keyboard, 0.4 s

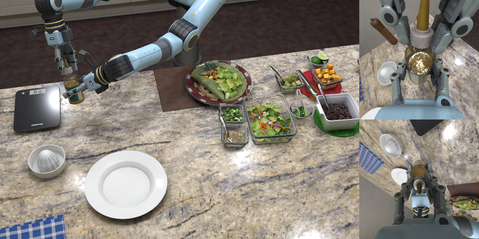R -375 1042 1179, 17 91 -38, 33 31 89, 26. L -375 1118 1154, -81 58 10, 32 29 90, 49. Camera 2192, 0 74 68, 100 0 0

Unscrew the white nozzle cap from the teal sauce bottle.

R> a1 r7 w3 k1 q7 j3 x26 L> x5
